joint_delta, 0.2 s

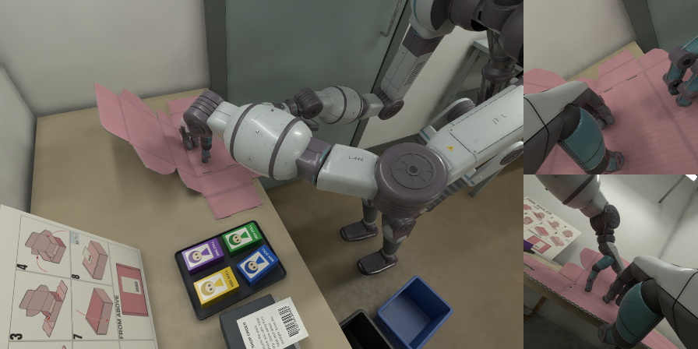R joints 19 11 -8 120 0 -23 10, 689 -152 821, 75 11 -65, 64 10 76, 46, tips 21 25 153, 30 91 155, 6 90 154. L joints 96 16 -77 67 84 -54 -28, 848 -117 823, 1 0 -100, -33 94 -1, 52, tips 21 -22 153, 30 -94 154, 6 -95 154. Torso joints 434. Base. Camera 892 565 1474, -24 -62 -75, -96 28 7

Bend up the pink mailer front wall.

R522512496526509424504499t500500500i500500500m500500500 L492503503500502511491500t500499500i500500500m500500500 T499 B500500500
